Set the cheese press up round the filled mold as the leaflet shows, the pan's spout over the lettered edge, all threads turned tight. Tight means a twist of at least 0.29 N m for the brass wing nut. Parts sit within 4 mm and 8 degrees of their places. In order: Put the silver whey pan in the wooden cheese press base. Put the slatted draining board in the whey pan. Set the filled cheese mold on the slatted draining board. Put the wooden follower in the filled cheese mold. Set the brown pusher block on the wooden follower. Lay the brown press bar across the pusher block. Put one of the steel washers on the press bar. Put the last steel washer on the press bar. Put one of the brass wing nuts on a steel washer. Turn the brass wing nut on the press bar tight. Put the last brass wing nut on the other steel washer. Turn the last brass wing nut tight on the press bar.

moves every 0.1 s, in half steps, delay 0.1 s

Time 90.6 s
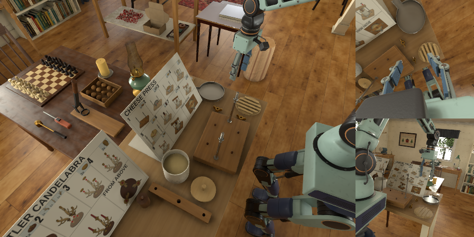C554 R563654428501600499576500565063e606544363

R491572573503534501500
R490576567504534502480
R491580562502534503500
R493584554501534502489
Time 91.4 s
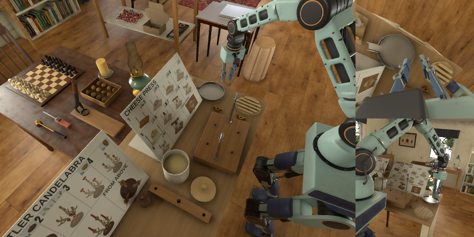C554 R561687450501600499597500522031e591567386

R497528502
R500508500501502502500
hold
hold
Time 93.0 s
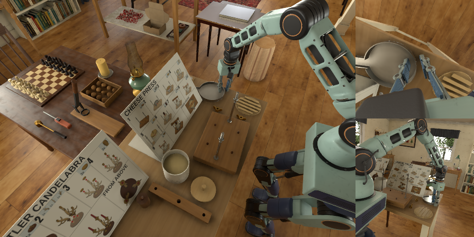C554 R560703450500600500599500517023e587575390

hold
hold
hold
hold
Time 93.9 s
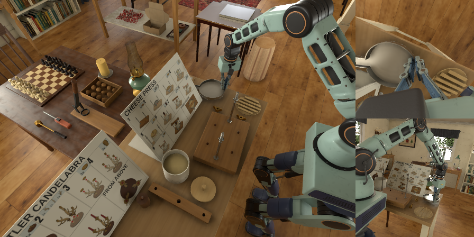C554 R560691450500600500599500517005e589570387

R500394500
R499392498
R498392497500498500500
R499392494500494500500
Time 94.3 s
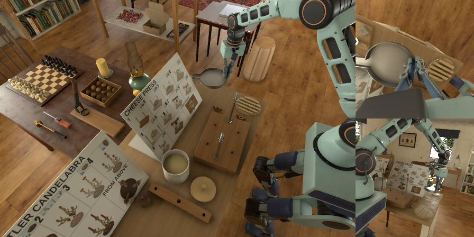C554 R560671450501600500598499517005e594560380

R500392488498490501500
R498394482499486503500
R495396473499480503500
R493402465500474500500
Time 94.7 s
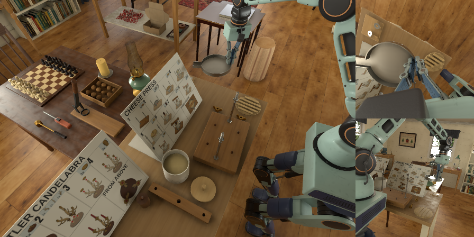C554 R559648446500600500596500528005e599551372

R494416459500468500500
R493430455498464501500
R495448454498464501500
R493460455500464500500
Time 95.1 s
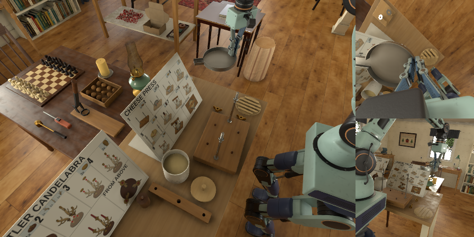C554 R558631435500600501583499555005e605545363

R491470454500464500500
R492476453498464501500
R495484454498464501500
R495488454498464501500
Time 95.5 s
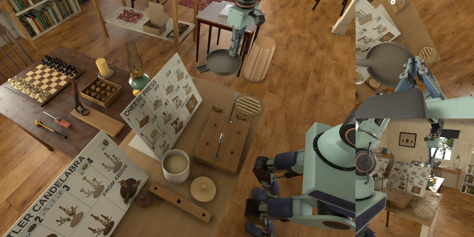C554 R556627426500600501567499574005e609541357

R492492453498464501500
R491496454498464501500
R492500453498464501500
R492502453497464499500
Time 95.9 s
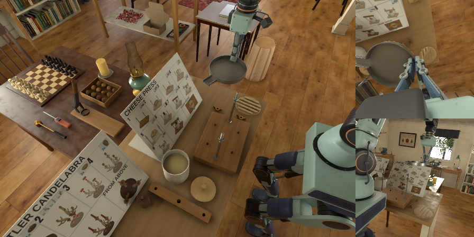C554 R555626416500600501544499590005e612539352

R493504455497464499500
R492508453498464501500
R494510452498464501500
R495510454498464501500
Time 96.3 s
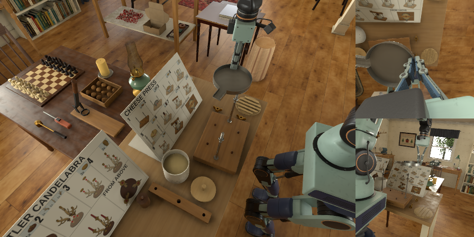C554 R553628406500600501517499599005e615537347

R493512455497464499500
R492512456497464499500
R492514456498464501500
R493516458498464501500
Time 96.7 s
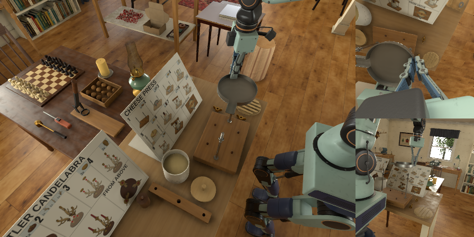C554 R551632395500600501486499599005e617536344

R492518456497464499500
R491518459497464499500
R489518460498464501500
R490520461498464501500
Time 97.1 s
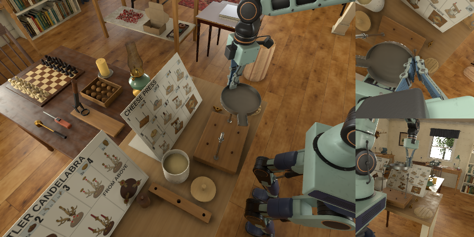C554 R549636387500600500462500592005e618536342

R489522462497464499500
R487524463499464498500
R488526465500464500500
R488528465498464501500
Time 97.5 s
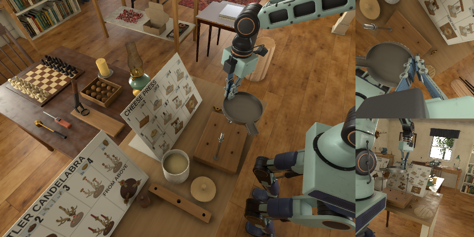C554 R546642379500600501438499578005e617536341

R485532467497464499500
R484532470499464498500
R484536470499464498500
R483538473498464501500
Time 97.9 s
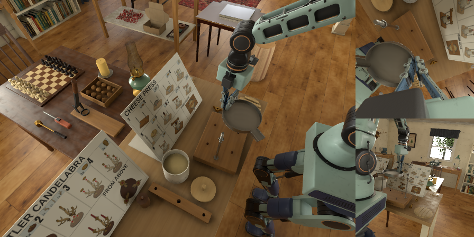C554 R543650372500600500418500558005e614537342

R481542476497464499500
R480546479499464498500
R477550481500464500500
R476554484500464500500
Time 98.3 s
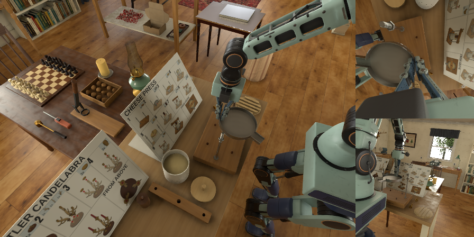C554 R538660368500600500405500532005e607539346

R473560491499464498500
R471566494499466498500
R473562498500472500500
R479552501500476500500
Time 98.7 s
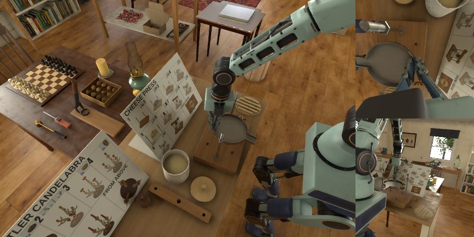C554 R531676366500600500400500505005e595545352

R488526503
R497506502500498500500
R500496500500500500500
R502496499
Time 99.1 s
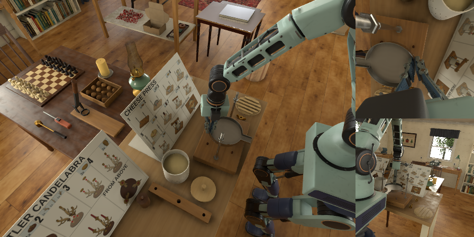C554 R530678367499600500400499501005e593547354

R500500500501500497500
R500516500501500495500
R500532500500500493500
R499542503500500493500
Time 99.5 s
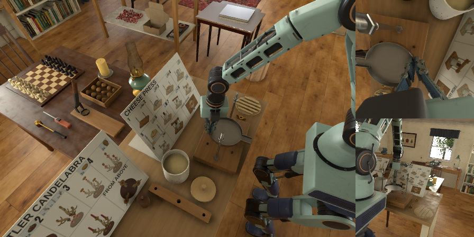C554 R530683367503600500400503501005e589549355

R499540503500500493500
R500532500
R502524499
R502522499499500498500
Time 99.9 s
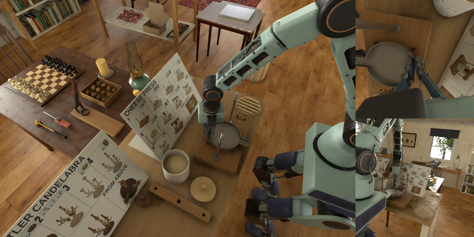C554 R530690367505600500400505501005e584554357

R500520500
R501512502
hold
hold
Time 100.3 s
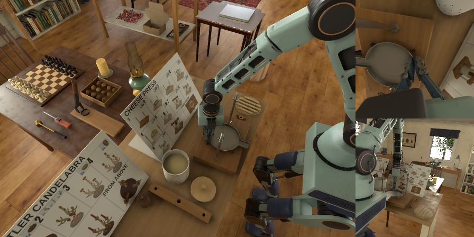C554 R530693367505600499400505501005e582555358

hold
R500500500500500500514
hold
hold
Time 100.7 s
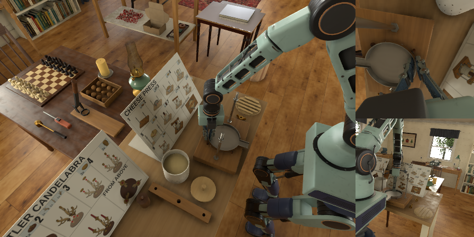C554 R530693367505600499400505501020e582555358

hold
hold
hold
R500476500
R500452500500502500500
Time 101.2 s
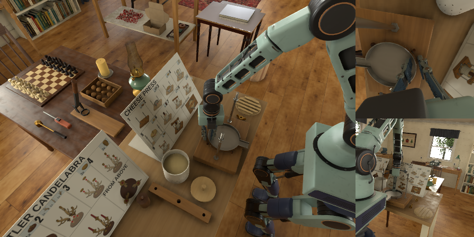C554 R530691367505600499400505501020e583554358

R500428500500512500500
R501414502500522500503
R506408506500530500500
R513414511500536500506
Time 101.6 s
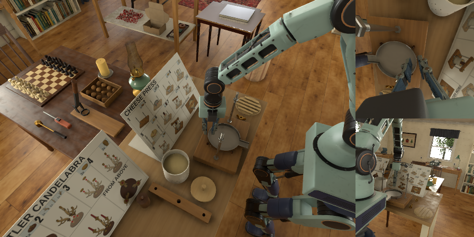C554 R531674367504600499401504516023e593546353

R518420517500538500500
R522428521499536498506
R526436527499536498500
R530446531500536500508
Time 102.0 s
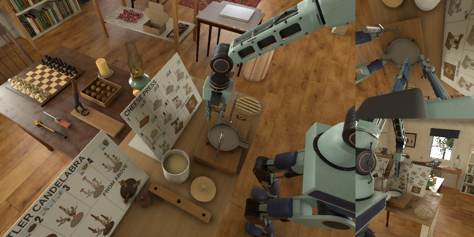C554 R535659371503600498408504540033e604541348

R536452536500536500500
R543460539500536500511
R546468545500536500500
R552474550500538500515
